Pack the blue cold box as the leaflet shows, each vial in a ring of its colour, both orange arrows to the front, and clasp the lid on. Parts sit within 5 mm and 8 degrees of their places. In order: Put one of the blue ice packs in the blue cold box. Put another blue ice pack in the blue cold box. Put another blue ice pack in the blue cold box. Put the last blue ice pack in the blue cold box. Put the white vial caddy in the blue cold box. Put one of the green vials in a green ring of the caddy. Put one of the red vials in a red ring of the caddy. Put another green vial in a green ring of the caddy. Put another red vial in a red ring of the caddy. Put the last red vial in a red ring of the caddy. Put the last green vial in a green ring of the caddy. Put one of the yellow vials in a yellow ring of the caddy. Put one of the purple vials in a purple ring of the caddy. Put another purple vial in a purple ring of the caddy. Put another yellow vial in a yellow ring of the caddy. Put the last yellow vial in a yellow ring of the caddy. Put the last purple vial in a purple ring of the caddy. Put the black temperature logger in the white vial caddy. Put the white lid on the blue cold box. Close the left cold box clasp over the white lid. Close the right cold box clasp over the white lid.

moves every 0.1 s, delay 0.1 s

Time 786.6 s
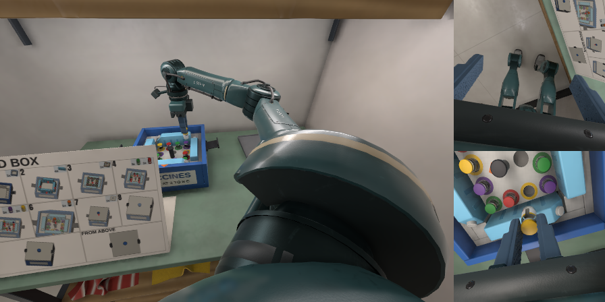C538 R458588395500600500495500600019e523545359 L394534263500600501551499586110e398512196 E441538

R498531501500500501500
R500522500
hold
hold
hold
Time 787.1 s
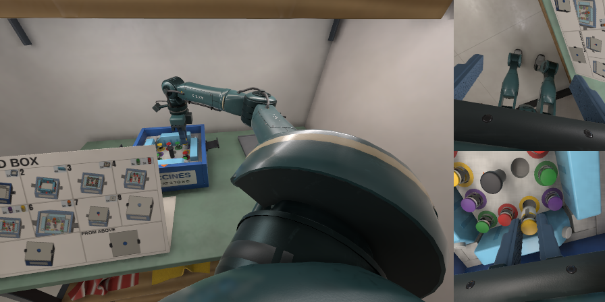C538 R456599395500600500494500600019e521549359 L394534263500600501551499586110e398512195 E441538

R500500500
R500501500
R500507500
R499514500
R499516500
R500515500
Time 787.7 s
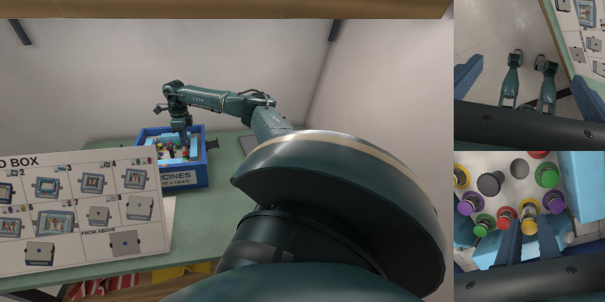C538 R456603395500600500494500600019e521550359 L394534263500600501551499586110e398512195 E441538

R500515500
R500515500
R500510500
hold
hold
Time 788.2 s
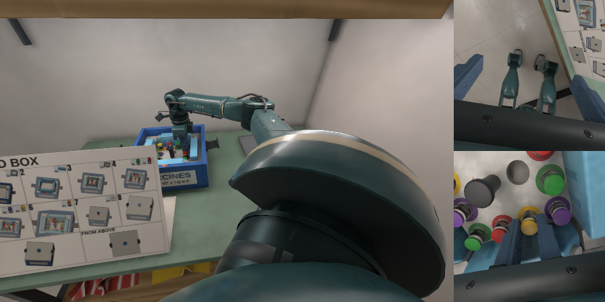C538 R456609395500600500495500600019e521552359 L394534263500600501551499586110e398512195 E441538

R500500500500500500514
R500500500500500500504
R500498500
R500487500
R500474500
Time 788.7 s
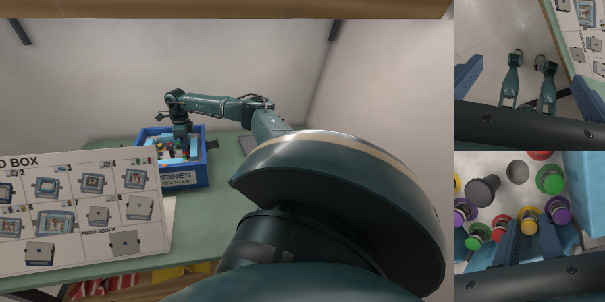C538 R456609395500600500494500600023e521552359 L394534263500600501551499586110e398512195 E441538

R504466500
R511466500500500500508
R524475499
R537486498
R547495498500499500500
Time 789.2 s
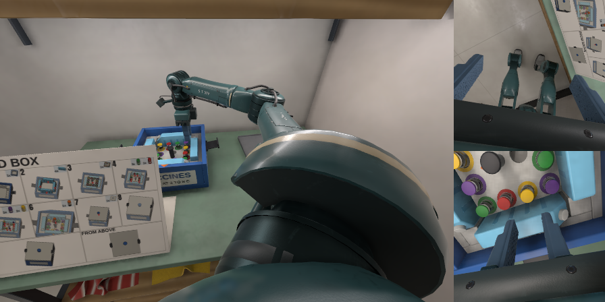C538 R463594395499600500494500600031e526548359 L394534263500600501551499586110e398512196 E441538

R552498498
R554500497
R555500497
R555500497
R555499497500499499500
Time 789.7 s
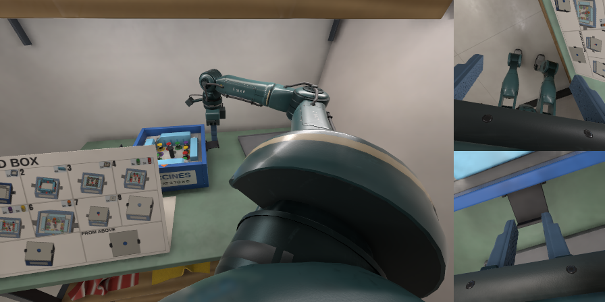C538 R490593393499600501493499600031e552545355 L394534263500600501551499586110e398512195 E441538

R555499497e540492480
R554499497e538494478
R554499497499499500500e536496475
R555499497e532492474
R555500497e530493473
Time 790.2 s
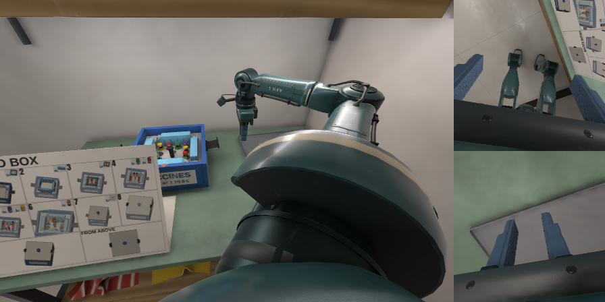C538 R519593392499600500492500600031e573540344 L394534263500600501551499586110e398512196 E441538

R555500497e526494474
R554499497e524494473
R555499496500499499500e521495474
R555499496e519496474
R555499497e516499477
